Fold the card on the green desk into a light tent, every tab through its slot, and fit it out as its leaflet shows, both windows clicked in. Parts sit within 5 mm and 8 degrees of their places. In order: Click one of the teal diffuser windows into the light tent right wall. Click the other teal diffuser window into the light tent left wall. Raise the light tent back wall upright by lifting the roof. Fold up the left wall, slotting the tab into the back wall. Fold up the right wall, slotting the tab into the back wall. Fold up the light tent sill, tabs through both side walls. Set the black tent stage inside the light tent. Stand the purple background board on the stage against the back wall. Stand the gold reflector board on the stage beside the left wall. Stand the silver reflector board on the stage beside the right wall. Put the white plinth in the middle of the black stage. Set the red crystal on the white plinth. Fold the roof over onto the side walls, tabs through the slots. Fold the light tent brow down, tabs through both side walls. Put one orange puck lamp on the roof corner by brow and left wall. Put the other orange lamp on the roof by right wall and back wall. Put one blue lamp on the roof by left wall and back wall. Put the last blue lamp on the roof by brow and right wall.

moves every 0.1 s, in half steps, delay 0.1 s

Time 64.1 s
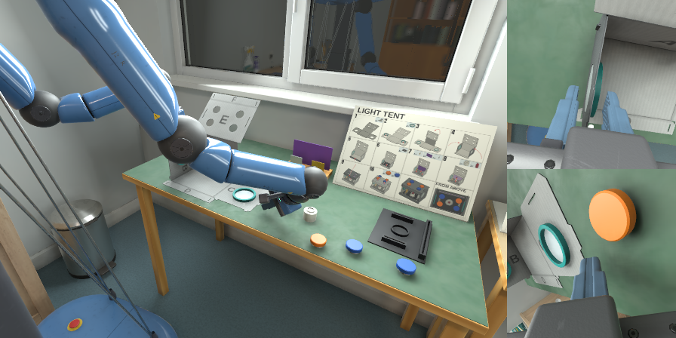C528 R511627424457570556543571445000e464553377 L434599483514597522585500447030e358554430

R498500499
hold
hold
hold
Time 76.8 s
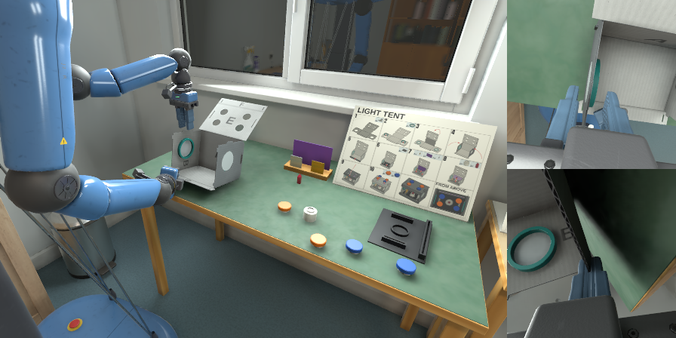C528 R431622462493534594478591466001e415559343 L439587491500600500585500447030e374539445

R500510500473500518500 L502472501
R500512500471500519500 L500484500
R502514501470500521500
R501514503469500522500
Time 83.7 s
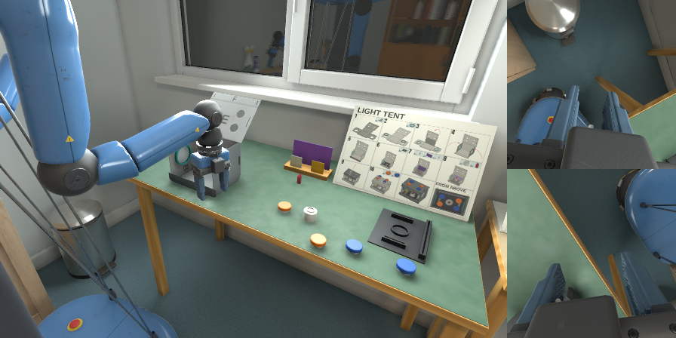C528 R472611416500600500422500437066e415563360 L323578495500595531592488537030e324563409

B513464518
L511496498501500503500 B517454522
B519447526
B520444528
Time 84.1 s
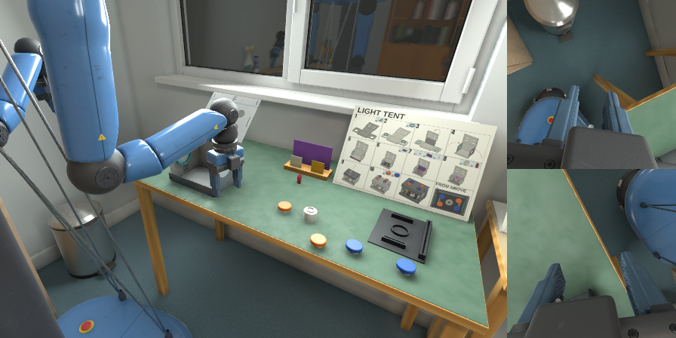C528 R485611420501600500426501433066e431563362 L332578492499595531590488542030e338563406

B521443529
B520445528
B518451525
B515458521
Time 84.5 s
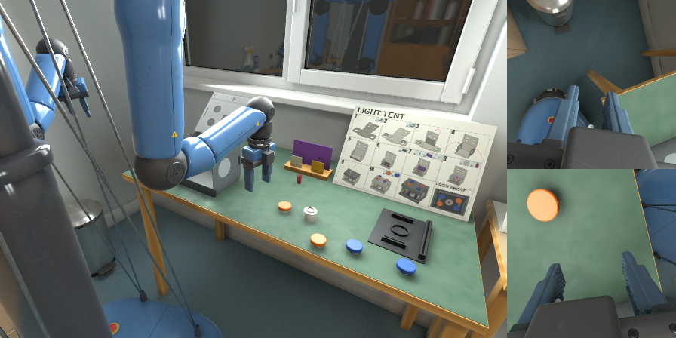C528 R509611431500600500432500426066e464563368 L351578487495595530586488550030e366563402

B512467516
B507479511
B503492505
L490502499
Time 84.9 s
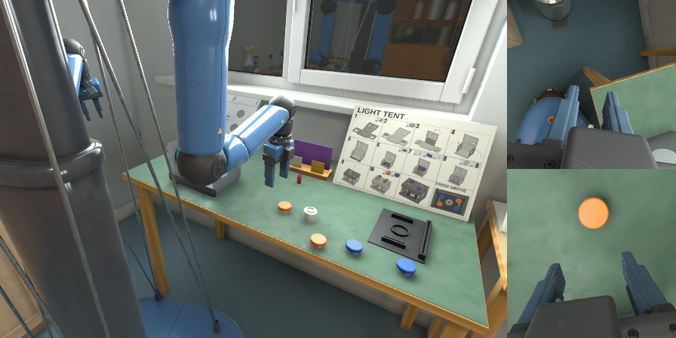C528 R521612437499600500436500423066e475563371 L360578486493595530583489554030e376563401

hold
R497498500
hold
hold
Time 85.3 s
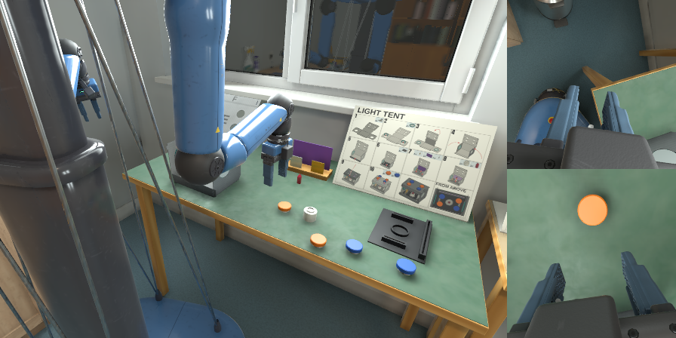C528 R519611437500600500436501423066e474563371 L358578486494595530583488554030e375563401

hold
hold
hold
R518500493497500500500
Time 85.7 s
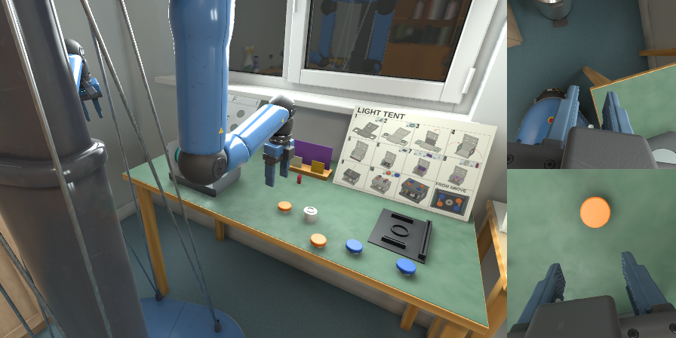C528 R520611437500600500436500423066e474563371 L359578486494595530583488554030e376563401

R545502485
R572506478496500501500
R589506472493500501500
R597504469
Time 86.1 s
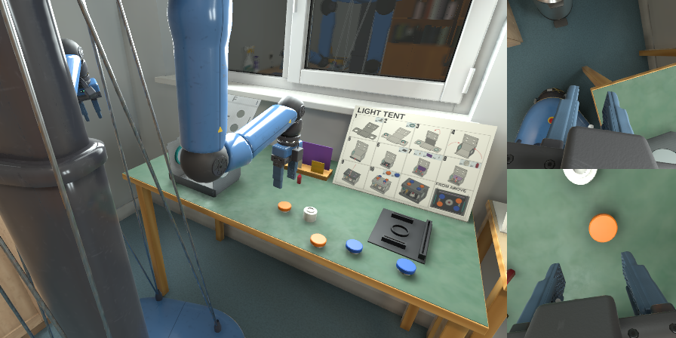C528 R531612433499600498436498423066e478563378 L358578486494595530583488554030e376563401

R599504465497500500500
R599504462499500501500
R599504462499498501500
R599506462
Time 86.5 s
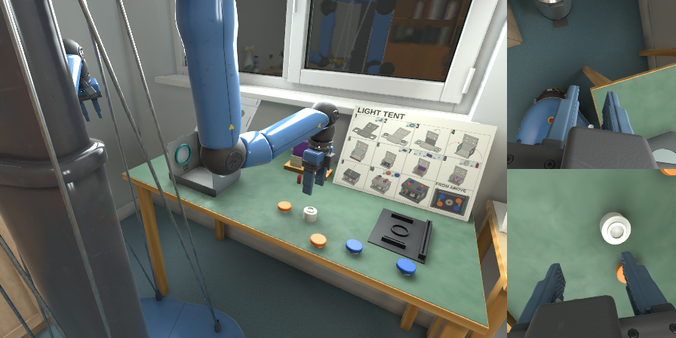C528 R550613427498600496436496423066e486563384 L358578486494595530583488554030e376563401

R599506462501496499500
R597506461
R597506458501496499500
R597506458503494497500
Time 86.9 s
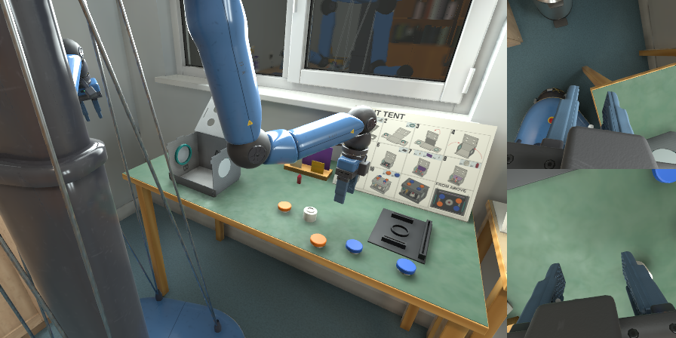C528 R571614418497600497438496422066e499561389 L358578486494595530583488554030e376563401

R596506457501494496500
R593506457501494496500
R589506458503494497500
R570506465503494497500
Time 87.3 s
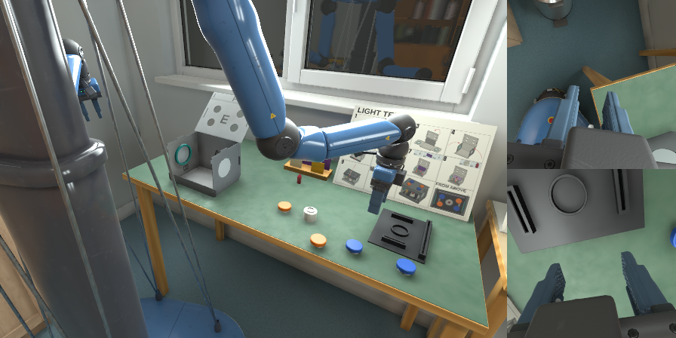C528 R592616408499600499441498419066e516556390 L358578486494595530583488554030e376563401

R548502477
R524500490500498497500
hold
R500500500
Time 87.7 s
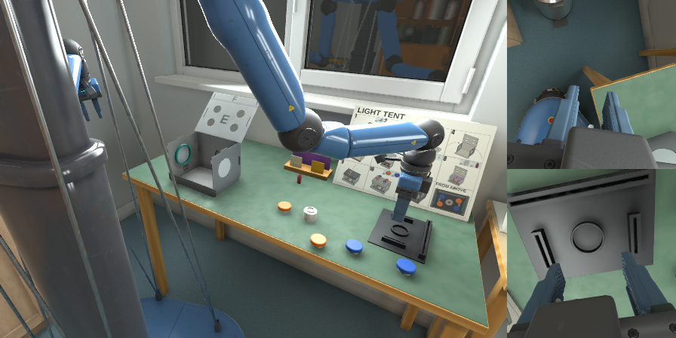C528 R604617403500600500444500417066e525551389 L358578486494595530583488554030e376563401

hold
R500502500
R508516497
R514532494500502500500
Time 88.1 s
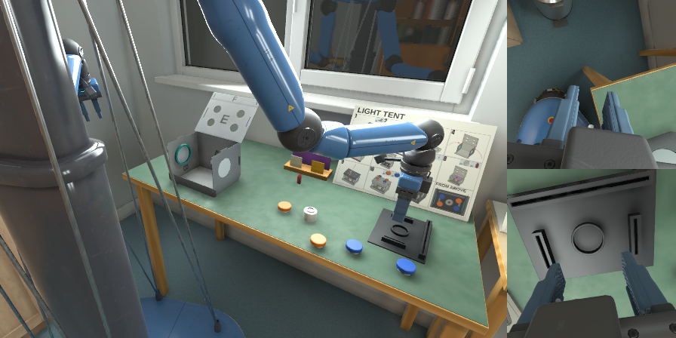C528 R604617403500600500444500417066e525551389 L358578486494595530583488554030e376563401

R515538493
R511536494500502500500
R508532497
R504528499
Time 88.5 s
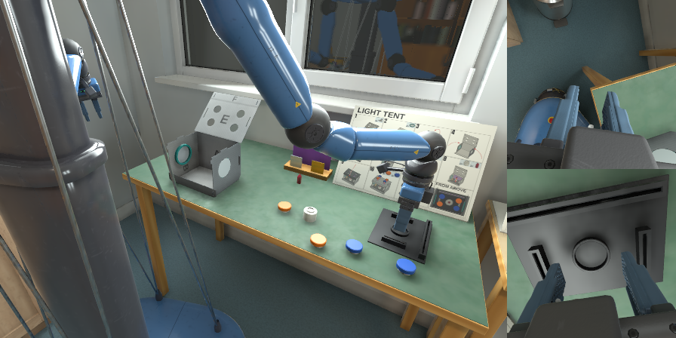C528 R607625402500600500443500418066e530549389 L358578486494595530583488554030e376563401

R501524499
R501522499
R500514500
hold
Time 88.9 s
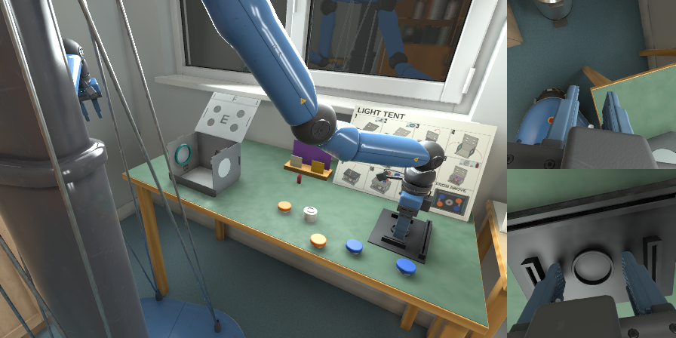C528 R607631401500600500442500418066e532547389 L358578486494595530583488554030e376563401

hold
R499498499500500500460
R499498499500500500460
R500500500500500500460
R500500500500500500460
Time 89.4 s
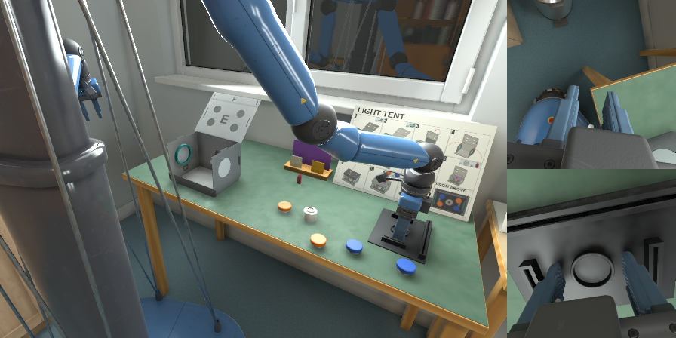C528 R607631401500600500442500418062e532547389 L358578486494595530583488554030e376563401

R500500500500500500460
R500500500500500500490
R500500500500500500490
R500500500500500500490
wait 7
R500478503
R497454509500498497500
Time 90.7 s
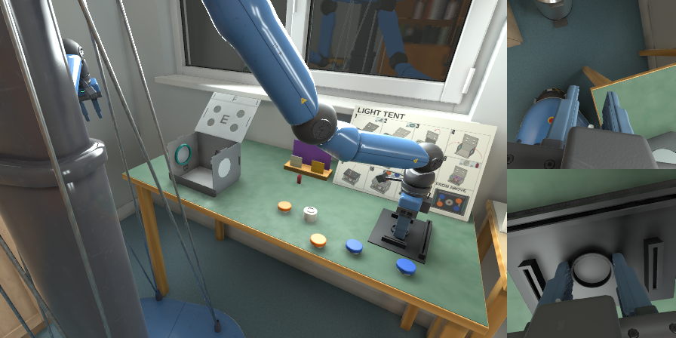C528 R607631401500600500442500418047e532547389 L358578486494595530583488554030e376563401

R486440534503494491500
R474436561506490489500
R466436578507488484500
R463438584508486483500
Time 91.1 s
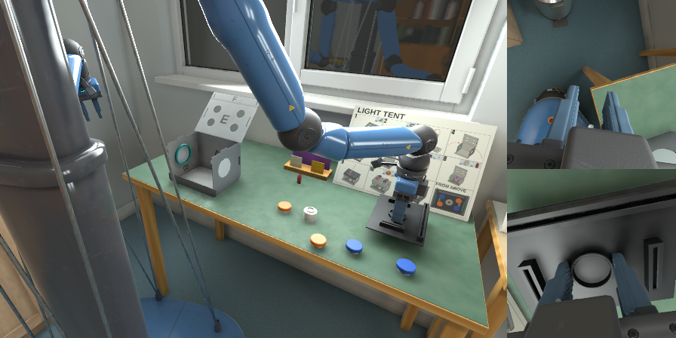C528 R604620409505600502446505416047e523552390 L359578486494595530583488554030e376563401

R458442582510484484500
R454442581510484487500
R451442578510486487500
R447442577510484487500
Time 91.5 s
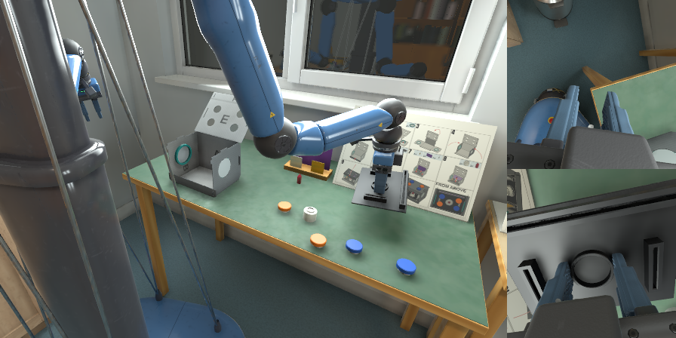C528 R595606427517598510457516411047e511557393 L358578486494595530583488554030e375563401

R441442574511484489500
R439442571513484490500
R434444567511484491500
R430446566511482491500
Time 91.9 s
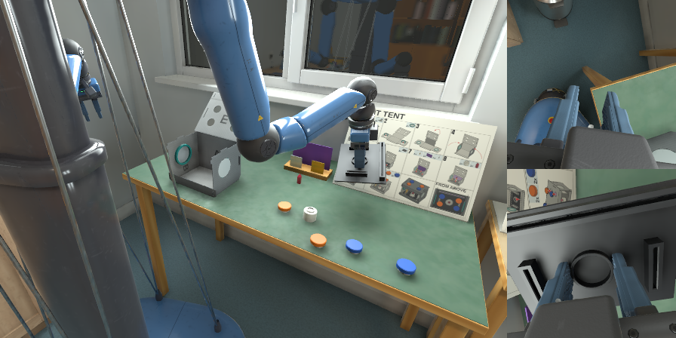C528 R583594443524595520469527409047e502560393 L358578486494595530583488554030e376563401

R427446563513482493500
R423448559511482494500
R419450555510482496500
R416450552511480497500
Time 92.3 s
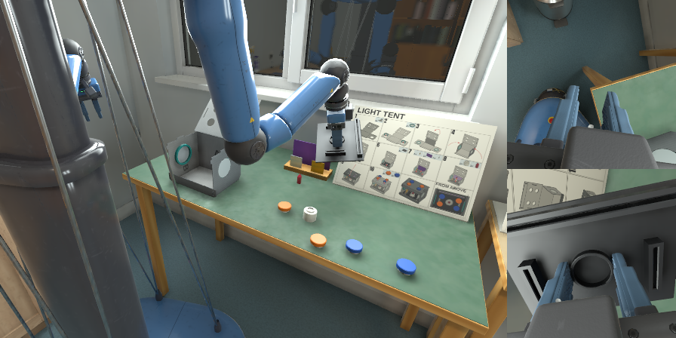C528 R567582457526591531484536408047e495562392 L358578486494595530583488554030e376563401

R411454548510480498500
R409456542508480500500
R404460538508478500500
R400462534509478503500
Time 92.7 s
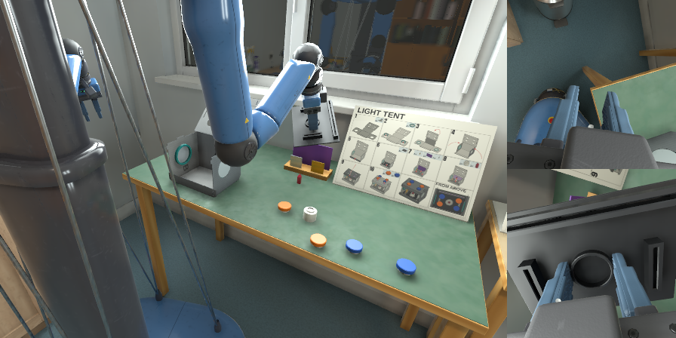C528 R544570468522588542500543410047e489562391 L358578486494595530583488554030e376563401

R397464528507478504500
R396468521506476503500
R393474515504476504500
R390480510503476506500
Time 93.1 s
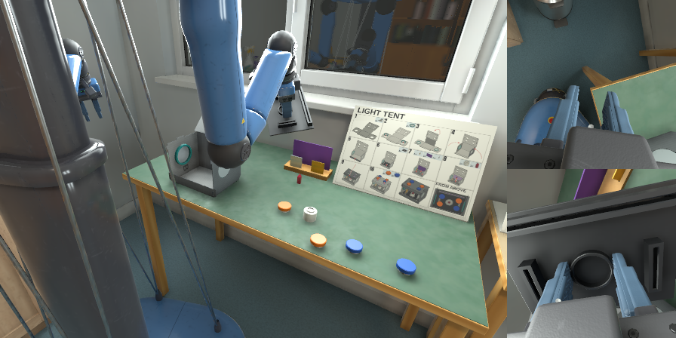C528 R525564473514586549512547413047e486563390 L358578486494595530583488554030e376563401

R388486503501474507500
R388492494499474507500
R388498486496474507500
R389504481494472509500
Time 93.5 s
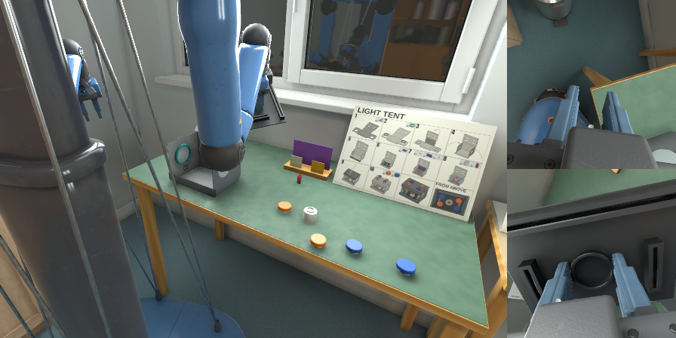C528 R500560474502586551526549417047e483563387 L358578486494595530583488554030e376563401

R391514474493472507500
R394520466490472507500
R398528459486472506500
R403536453484472504500
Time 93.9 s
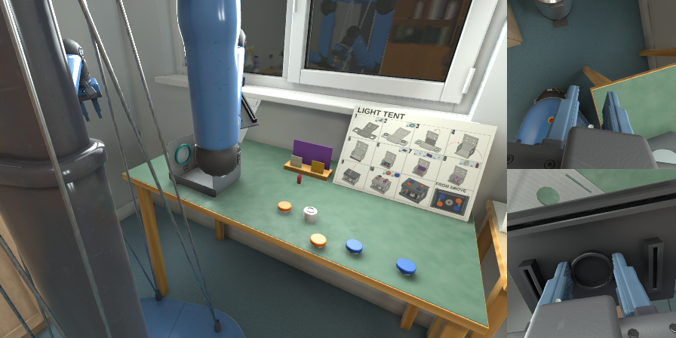C528 R476563468488588545541546421047e481563381 L358578486494595530583488554030e376563401

R409544447483474503500
R414550442480474503500
R423554439479474502500
R430560434479474499500
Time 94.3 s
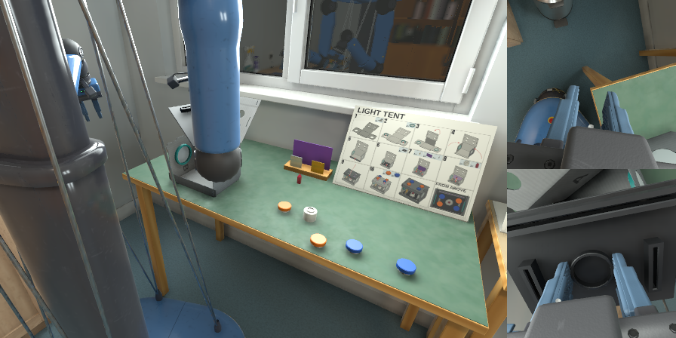C528 R454573455478594527557535426047e483563373 L358578486494595530583488554030e376563401

R438566431477474495500
R445570430476476493500
R451574430476476490500
R457578430476476490500
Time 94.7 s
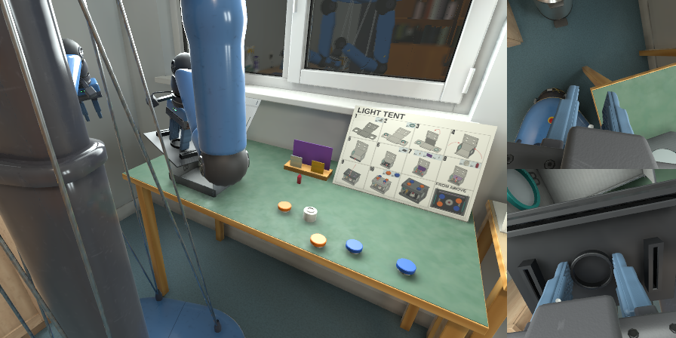C528 R442586442478597510570523432047e486563371 L358578486494595530583488554030e376563401

R464580434476476488500
R473584448477478486500
R487580496484486490500
R502572544491492494500
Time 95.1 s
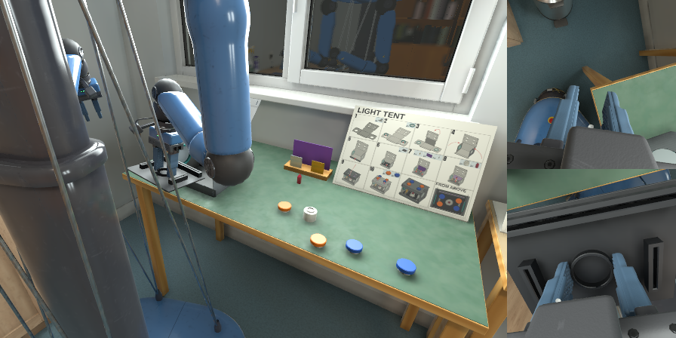C528 R434604428488599490583504444047e488563372 L358578486494595530583488554030e376563401

R508554555
R508532544
R505514524
hold
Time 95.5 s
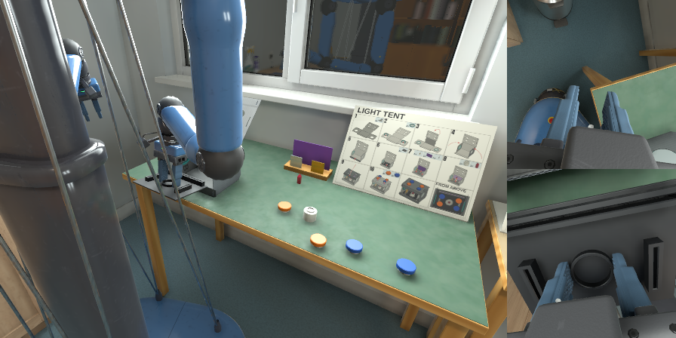C528 R435616437491598485585500447047e483563378 L358578486494595530583488554030e376563401

hold
hold
R511504517
R524508538
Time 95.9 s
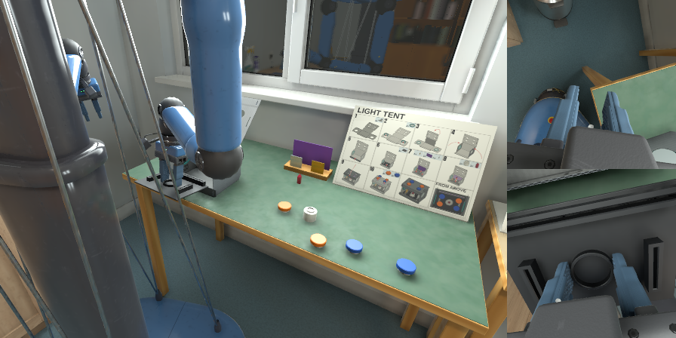C528 R435616438491599486585500447047e482563379 L358578486494595530583488554030e376563401

R532508551
R536510558
R539512560
R537510559
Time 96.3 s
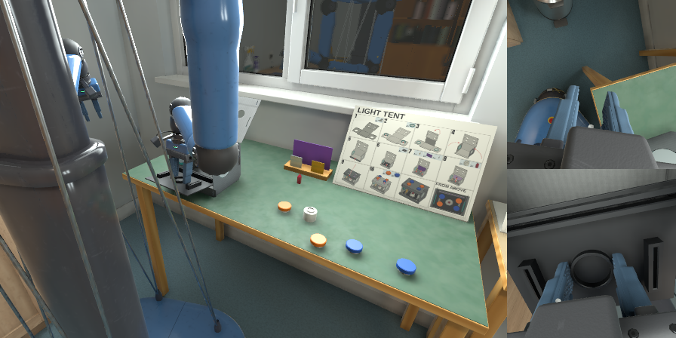C528 R441619448490598485585500447047e480563384 L358578486494595530583488554030e375563401

R533510555
R530510549
R530510546
R529510545503500500500
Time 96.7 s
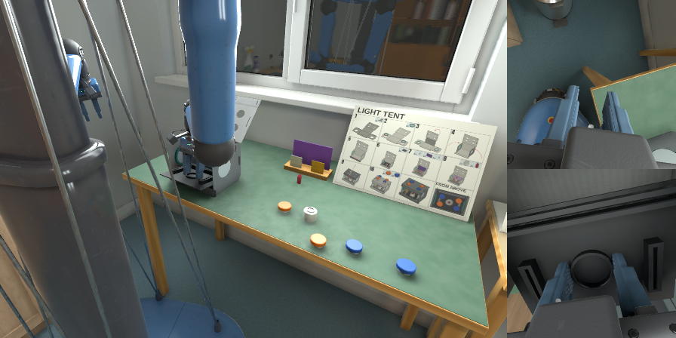C528 R450622462490598485585500447047e477562395 L358578486494595530583488554030e375563401

R527510544
R526512539506500497500
R516518527514500491500
R506524508518500487500
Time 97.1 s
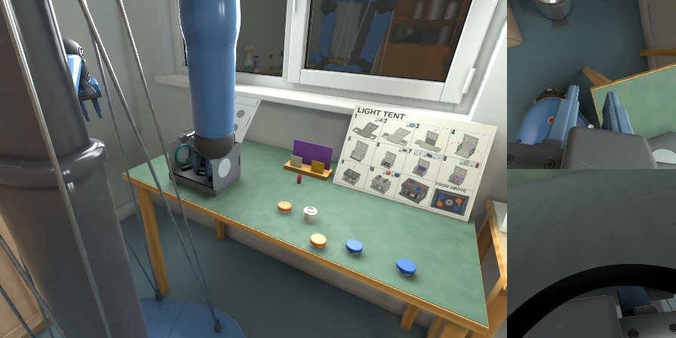C528 R455624470491599487585501447047e477561400 L358578486494595530583488554030e375563401

R500522500517500489500
R500518500513500493500
R501510501507500496500
hold
